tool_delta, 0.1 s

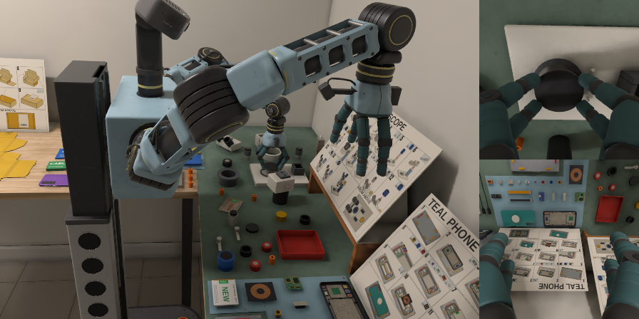R 236 304 655, 0 100 0, -14 0 99, 112, tips 19 -66 131, 19 66 131, -19 66 131, -19 -66 131. L 164 675 1294, 0 100 0, 99 0 13, 42, tips 19 29 130, 19 -29 131, -19 -29 131, -19 30 131. Base. Camera 1530, 3 46 89, 100 -7 0

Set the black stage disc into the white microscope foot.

R500500500 L499499507501499501485t500492499i500514497m500514497r500486497 B500500500
